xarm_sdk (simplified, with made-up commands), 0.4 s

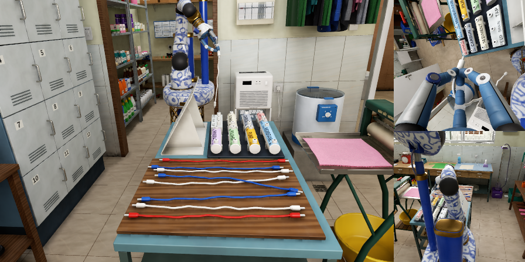R 327 242 1219, 27 57 -78, -70 -44 -56, 0, tips 0 -8 148, 5 3 147, -8 7 148. Base. Camera 1815 274 1345, -92 -10 -37, -9 100 -4
arm.set_servo_cartesian([327.4, 241.6, 1219.4, -144.2, 16.5, -46.4])
arm.set_gripper_position(0)
arm.move_thumb(0.0, -7.9, 147.7)
arm.move_index(4.9, 3.2, 146.9)
arm.move_middle(-7.6, 6.6, 148.4)
base.move(0.0, 0.0, 0.0)

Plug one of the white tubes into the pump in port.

arm.set_servo_cartesian([327.4, 241.1, 1219.5, -144.2, 16.6, -46.5])
arm.move_thumb(0.0, 0.0, 143.5)
arm.move_index(-2.7, -1.5, 142.1)
arm.move_middle(2.9, -1.7, 142.1)
base.move(0.0, 18.7, -0.1)
